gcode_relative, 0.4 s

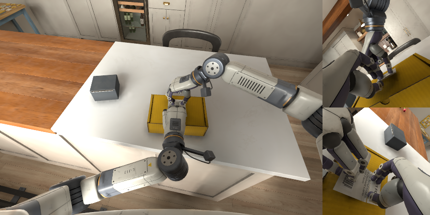R 544 -71 94, 0 0 -100, 25 97 0, 24, tips 15 27 124, 23 66 125, 7 66 125, -10 40 66, -22 39 60. L 470 -66 112, 72 -7 -69, -69 5 -72, 10, tips 15 -34 124, 23 -59 125, 6 -60 125, -10 -42 58, -22 -41 53. Base. Head 0 52. Camera 124 -1 592, 62 0 -79, 0 -100 0

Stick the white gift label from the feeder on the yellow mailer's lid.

T1 G91 G1 X0.0 Y0.0 Z0.0 A0.0 B0.0 C0.0 S21.1
T1 M100 (thumb) -0.2 1.8 -0.6
T1 M100 (index) -0.2 0.1 -0.9
T2 G91 G1 X-24.5 Y1.6 Z1.3 A0.0 B0.0 C0.0 S28.0
T2 M100 (thumb) 0.5 9.0 0.2
T2 M100 (index) 0.0 -5.1 0.0
T2 M100 (middle) 0.0 -3.7 0.0
T2 M100 (ring) 0.1 1.8 4.4
T2 M100 (little) 0.2 0.5 3.7
